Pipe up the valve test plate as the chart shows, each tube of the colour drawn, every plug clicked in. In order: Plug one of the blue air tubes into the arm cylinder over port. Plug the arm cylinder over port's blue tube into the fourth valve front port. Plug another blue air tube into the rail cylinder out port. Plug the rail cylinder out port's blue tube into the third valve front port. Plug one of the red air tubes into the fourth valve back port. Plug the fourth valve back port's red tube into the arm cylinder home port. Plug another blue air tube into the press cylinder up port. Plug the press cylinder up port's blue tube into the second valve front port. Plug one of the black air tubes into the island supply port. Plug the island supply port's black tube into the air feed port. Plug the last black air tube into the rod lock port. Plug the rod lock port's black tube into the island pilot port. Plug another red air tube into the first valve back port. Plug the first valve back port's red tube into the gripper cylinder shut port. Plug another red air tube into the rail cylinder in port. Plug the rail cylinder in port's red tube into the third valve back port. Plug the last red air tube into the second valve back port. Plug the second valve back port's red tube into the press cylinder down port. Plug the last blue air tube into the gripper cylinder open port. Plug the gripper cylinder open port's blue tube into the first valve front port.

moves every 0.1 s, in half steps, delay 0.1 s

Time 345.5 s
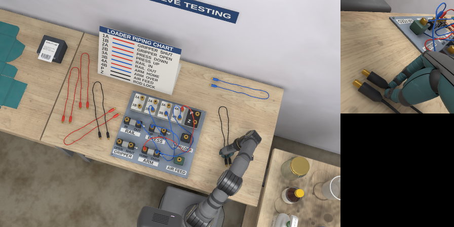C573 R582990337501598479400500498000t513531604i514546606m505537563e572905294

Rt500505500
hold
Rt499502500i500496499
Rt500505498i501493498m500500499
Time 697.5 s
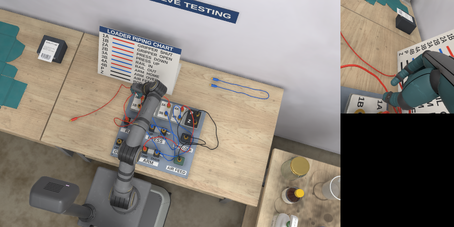C573 R468954405487598486426499567007t513525605i513553605m506537562e466904323

B446529500
B447529499
B453525499
R502500500 B464520500
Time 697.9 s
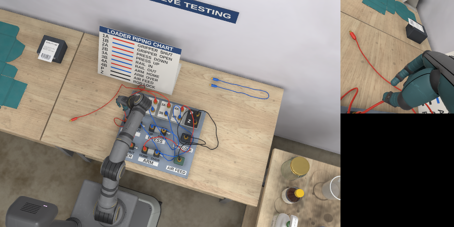C573 R450953388487598487426499567007t513525605i513553605m506537562e449904307

B478512500
hold
hold
hold
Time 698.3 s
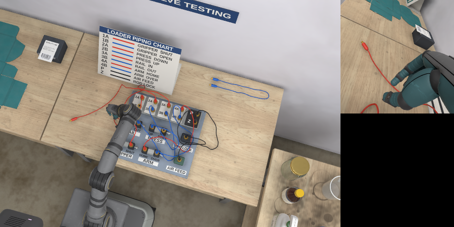C573 R441953380487598487426499567007t513525605i513553605m506537562e441905299

hold
hold
hold
hold
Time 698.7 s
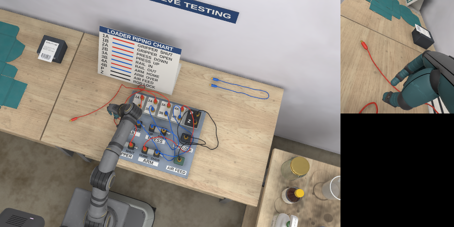C573 R442953380487598487426499567007t513525605i513553605m506537562e441904299

R482500506492506506500
R459500515484512515500
R428500526476520525500
R403502534470524532500
R384502540468528538500
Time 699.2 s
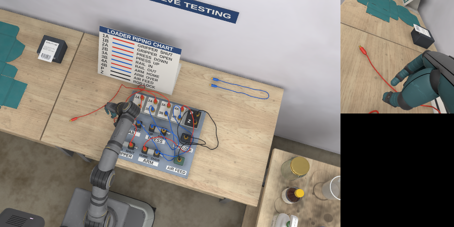C573 R437953382480596481429499571007t513525605i513553605m506537562e440906301

R370506543467530542500
R368520545467532544500
R372538544468534546500
R397572535470532546500
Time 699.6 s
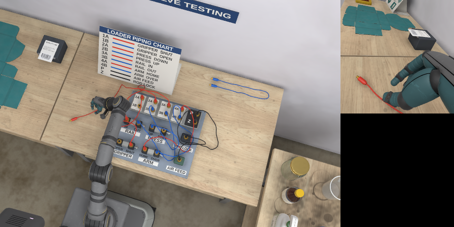C573 R417954388456585470442499581007t513525605i513553605m506537562e437911307

R427602524475530545500
R460622513482522533500
R484624506491514520500
R498604501e503538523
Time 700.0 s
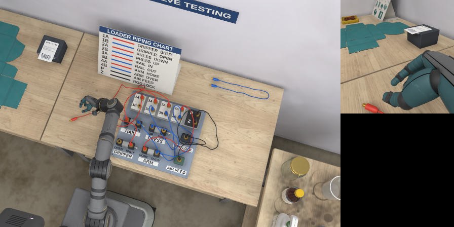C573 R401967393433566467456500590007t513525605i513553605m506537562e437917311

R502582499
R500548498
R500524498
hold
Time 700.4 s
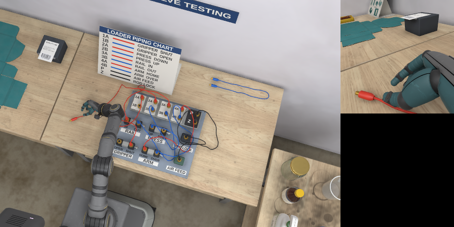C573 R401982393429563468458500591007t513525605i513553605m506537562e437922315

hold
hold
R491508496
R478518491498500501500
R463532483
